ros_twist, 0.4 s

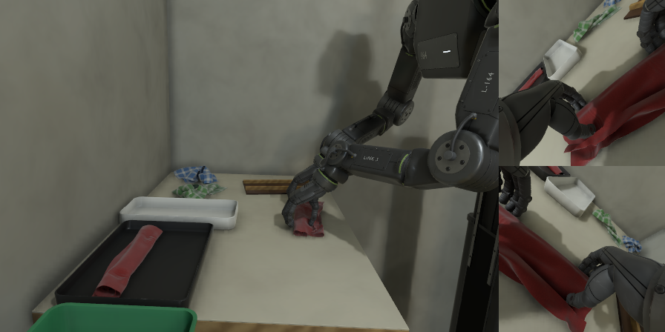R 372 -192 15, -1 3 -100, 100 -9 -2, 48, tips 12 9 104, 18 69 105, 3 70 105, -11 70 102, -23 72 92. L 392 -31 16, -3 -3 -100, -100 9 2, 36, tips 13 -15 104, 18 -64 105, 4 -64 105, -11 -65 102, -23 -66 92. Base. Camera 483 853 373, 5 -97 -24, -100 -6 2

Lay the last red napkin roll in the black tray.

right_twist: {linear: {x: 0.000, y: -0.001, z: -0.001}, angular: {x: 0.00, y: 0.00, z: 0.00}}
right_gripper: {position: 0.045}
right_thumb: {thumb_x: 0.000, thumb_y: 0.005, thumb_z: 0.000}
right_index: {index_x: 0.000, index_y: -0.008, index_z: 0.000}
right_middle: {middle_x: 0.000, middle_y: -0.008, middle_z: 0.000}
right_ring: {ring_x: 0.000, ring_y: -0.008, ring_z: 0.000}
right_little: {little_x: 0.000, little_y: -0.005, little_z: 0.000}
left_twist: {linear: {x: 0.000, y: 0.000, z: -0.001}, angular: {x: 0.00, y: 0.00, z: 0.00}}
left_gripper: {position: 0.035}
left_thumb: {thumb_x: 0.000, thumb_y: -0.005, thumb_z: 0.000}
left_index: {index_x: 0.000, index_y: 0.005, index_z: 0.000}
left_middle: {middle_x: 0.000, middle_y: 0.004, middle_z: 0.000}
left_ring: {ring_x: 0.000, ring_y: 0.005, ring_z: 0.000}
left_little: {little_x: 0.000, little_y: 0.005, little_z: 0.000}
cmd_vel: {linear: {x: 0.000, y: 0.000}, angular: {z: 0.000}}
